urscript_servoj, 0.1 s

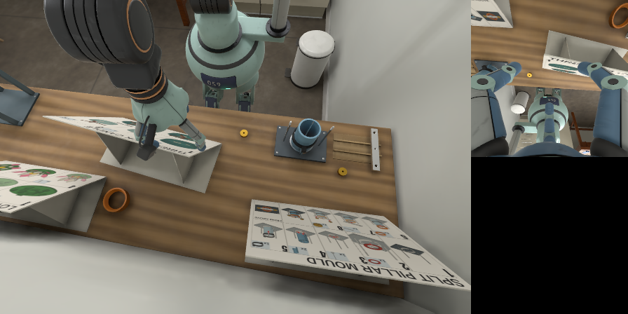R joints -4 8 94 0 70 120, 450 29 324, 0 0 -100, -43 -90 0, 100, tips 0 -58 147, 50 29 147, -50 29 147. Torso joints 281. Base. Camera 628 203 731, -32 -11 -94, -16 99 -6
servoj([-0.0661, 0.1425, 1.6452, -0.0086, 1.2269, 2.0872])
rq_move(76)
set_thumb([0.000, -0.058, 0.147])
set_index([0.050, 0.029, 0.147])
set_middle([-0.050, 0.029, 0.147])
set_torso([0.281])
set_base([0.000, 0.000, 0.0000])

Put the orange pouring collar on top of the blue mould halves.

servoj([0.0185, 0.2269, 1.4906, -0.0019, 1.2943, 1.9831])
rq_move(75)
set_middle([-0.051, 0.029, 0.147])
